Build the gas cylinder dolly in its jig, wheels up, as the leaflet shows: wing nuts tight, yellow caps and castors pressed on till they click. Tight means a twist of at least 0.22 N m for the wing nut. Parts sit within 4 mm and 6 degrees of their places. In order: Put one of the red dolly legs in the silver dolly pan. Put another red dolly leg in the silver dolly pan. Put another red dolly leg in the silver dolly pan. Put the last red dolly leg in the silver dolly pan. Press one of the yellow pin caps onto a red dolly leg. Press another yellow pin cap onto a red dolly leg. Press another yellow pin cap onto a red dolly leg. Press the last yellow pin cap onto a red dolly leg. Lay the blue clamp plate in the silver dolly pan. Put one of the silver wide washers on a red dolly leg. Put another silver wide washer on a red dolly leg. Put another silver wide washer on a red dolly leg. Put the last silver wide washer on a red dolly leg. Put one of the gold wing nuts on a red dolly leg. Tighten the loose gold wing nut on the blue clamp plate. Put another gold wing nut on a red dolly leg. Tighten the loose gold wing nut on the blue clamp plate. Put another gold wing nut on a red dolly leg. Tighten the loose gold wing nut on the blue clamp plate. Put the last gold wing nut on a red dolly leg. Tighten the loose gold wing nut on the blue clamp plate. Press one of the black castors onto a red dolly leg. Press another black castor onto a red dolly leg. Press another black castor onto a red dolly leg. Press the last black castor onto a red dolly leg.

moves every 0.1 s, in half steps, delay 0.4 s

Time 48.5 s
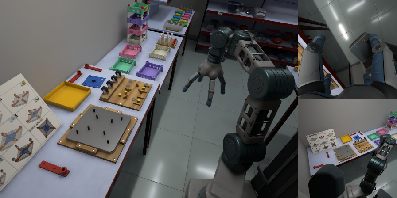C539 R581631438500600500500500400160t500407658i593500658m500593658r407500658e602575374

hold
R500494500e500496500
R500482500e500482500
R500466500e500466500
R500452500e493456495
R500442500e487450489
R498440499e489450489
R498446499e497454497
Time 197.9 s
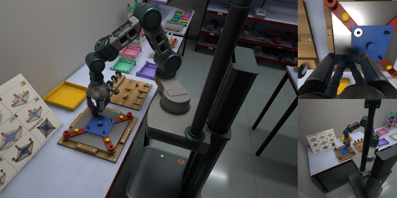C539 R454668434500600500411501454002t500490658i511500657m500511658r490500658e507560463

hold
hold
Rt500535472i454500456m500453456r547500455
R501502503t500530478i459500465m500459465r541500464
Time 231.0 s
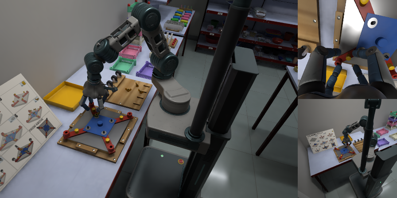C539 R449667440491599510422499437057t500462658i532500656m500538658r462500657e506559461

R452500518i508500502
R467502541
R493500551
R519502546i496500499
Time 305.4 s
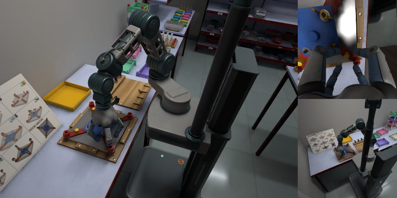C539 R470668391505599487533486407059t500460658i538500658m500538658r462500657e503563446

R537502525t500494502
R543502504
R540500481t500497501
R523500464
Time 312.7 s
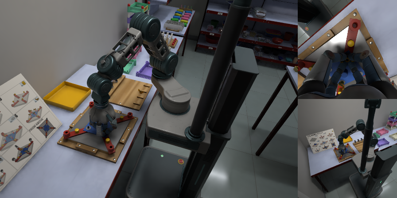C539 R465671403500600500401500513013t500483656i517500657m500515658r484500655e505565447

R526468555500494500500t500497501r498500502
R539488586500492500500r497500503
R550504608500490500500t500498501i501500501r497500502
R555512616501490498500e571480560
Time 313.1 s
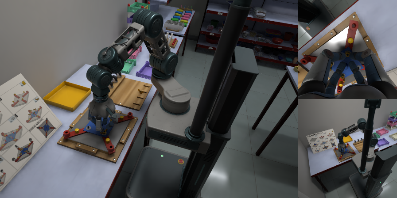C539 R466663405500600500401500512021t500480656i521500657m500520658r481500654e508562450

R555514618501488498500e572484556
R556514621501488498500r499500500
R554514620500490500500
R555516618502490501500
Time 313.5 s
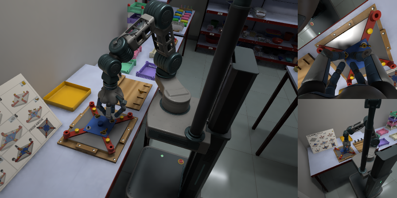C539 R474660423499600499400499506027t500477657i523500657m500523658r478500657e518556461

R555514618503490499500
R555514618501488498500
R554514620501488498500e563500516
R555514618502490501500e559504504
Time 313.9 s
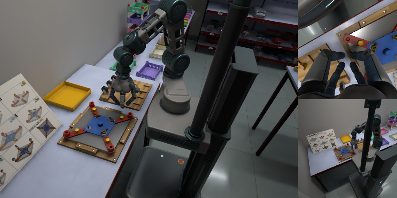C539 R485664448499600499400499499027t500477657i523500658m500523658r477500657e533553473

R554514614502490501500e547506501
R548512607502490501500e535504505
R537510586503492499500e520504508
R527506558503494499500
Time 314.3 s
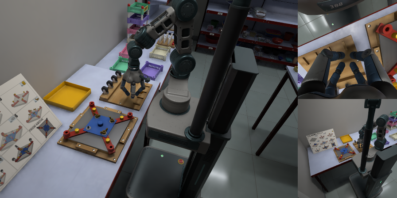C539 R496667473500600499400500490027t500477657i523500658m500523658r477500657e547551479

R512504529
hold
hold
hold
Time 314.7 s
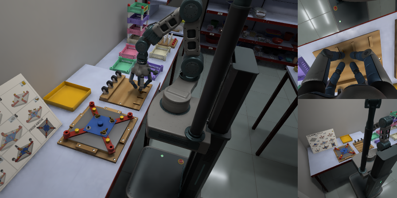C539 R506669492500600499401500484027t500477657i523500658m500523658r477500657e555552480

hold
R501520498
R503540499e475514503
R503542499
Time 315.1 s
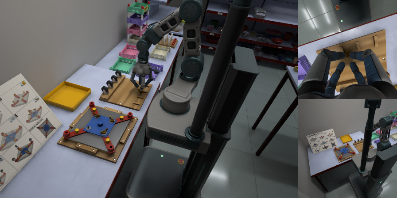C539 R507669495500600500401500483027t500477657i523500658m500523658r477500657e555552481

R503532499
R500518500
hold
hold
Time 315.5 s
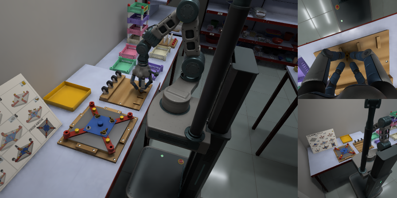C539 R507675495500600500401500484027t500477657i523500658m500523658r477500657e552553481

hold
hold
Rt500505500i494500500m500494500r504500500
hold
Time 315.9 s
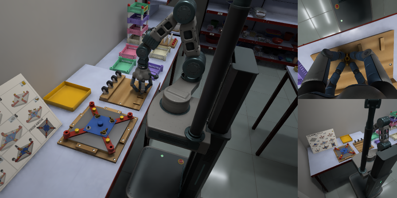C539 R507678495500600500401500483027t500477657i523500658m500523658r477500657e549555482

Rt500505500i494500499r504500500
Rt500505500i494500499m500494499r504500500
Rt500505500i494500500m500494500r504500500
Rt500505500i495500500r504500500
Rt500505500i495500500m500495500r504500500
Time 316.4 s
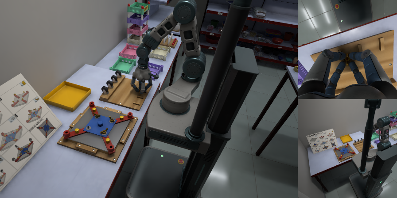C539 R507678494500600500401500483021t500480657i520500658m500520658r479500657e549555482

Rt500499500i501500500m500495500r505500500
Rt500499499m500494499r505500500
Ri501500499m500494500r505500500
Rm500494499r506500499
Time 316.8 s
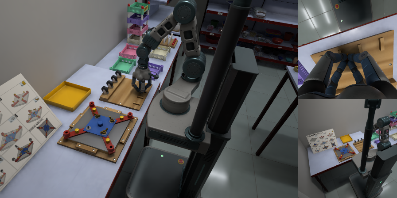C539 R507678494500600500401500483009t500486658i514500658m500514658r483500657e549555482

Rr507500499
Rr508500499
Rt500502499i495500498m500494497r506500497
Rt500505497i490500495m500490494r507500495
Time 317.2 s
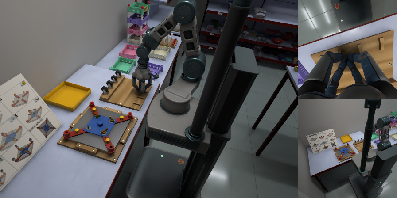C539 R507678495500600500401500483007t500485657i515500658m500511659r486500658e549555482

Rt500508496i486500493m500485491r510500493
Rt500507497i488500494r512500493
Rt500504498i492500496m500489494r508500495
R495500496t500503499
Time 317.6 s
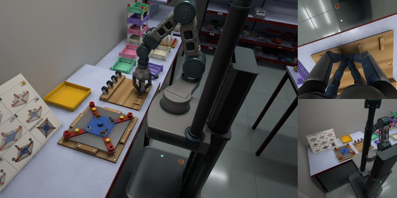C539 R507677495500600500401500483004t500485657i515500658m500509659r490500659e549555482

R487500489
R484500485
hold
hold
